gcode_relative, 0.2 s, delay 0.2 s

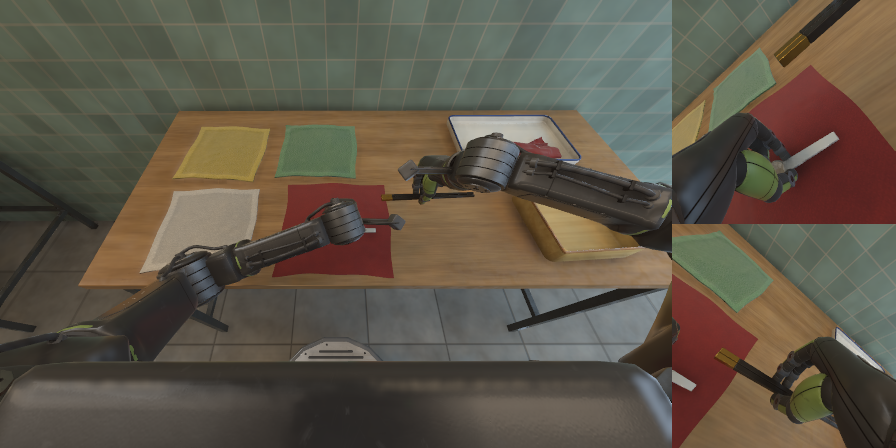R 457 -200 141, 1 -1 -100, 100 2 1, 10, tips 15 34 125, 24 59 125, 7 60 125, -10 43 56, -22 41 51. L 433 -32 28, 1 -1 -100, -100 1 -1, 3, tips 15 -34 124, 16 -60 125, 7 -45 63, -10 -43 56, -22 -42 51. Base. Head 0 57. Camera 93 -2 585, 54 0 -84, 0 -100 0

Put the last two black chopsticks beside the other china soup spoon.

T1 G91 G1 X0.0 Y0.0 Z0.0 A0.0 B0.0 C0.0 S0.0
T2 G91 G1 X-0.1 Y1.0 Z-4.5 A0.0 B0.3 C0.0 S0.0
